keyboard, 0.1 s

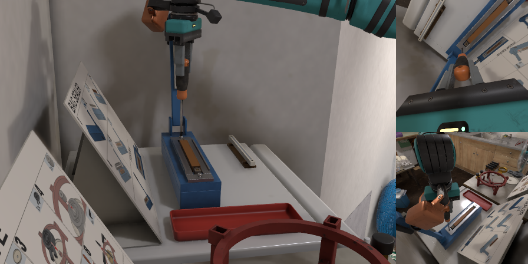R -32 179 1053, -1 100 4, -37 3 -93, 31. Camera 429, 1 31 95, 100 -2 0

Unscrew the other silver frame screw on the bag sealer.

> w1 q12 x9
